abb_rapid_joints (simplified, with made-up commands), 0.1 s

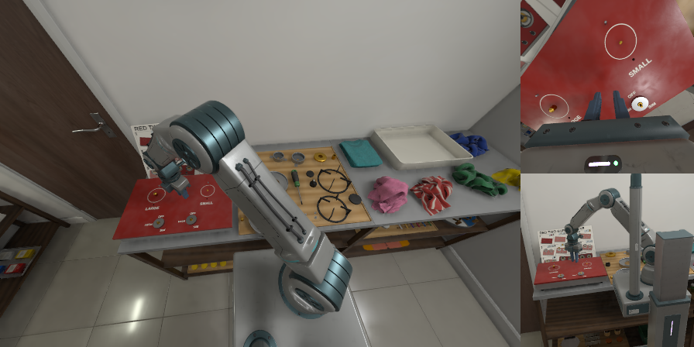R joints -50 40 1 92 -1 47 88, 418 432 141, 1 1 -100, -59 -81 -1, 22. Torso joints 553. Base. Camera -1 144 759, 63 -6 -78, -9 -100 0
MoveAbsJ [-49.8,40.0,1.0,92.1,-1.1,47.3,87.6], v10, fine, tool0;
g_MoveTo 21.6;
Set_torso [553.4];
Set_base [0.0,0.0,0.0];

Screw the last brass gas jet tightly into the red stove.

MoveAbsJ [-42.8,35.3,7.3,101.5,-5.6,43.3,65.2], v400, fine, tool0;
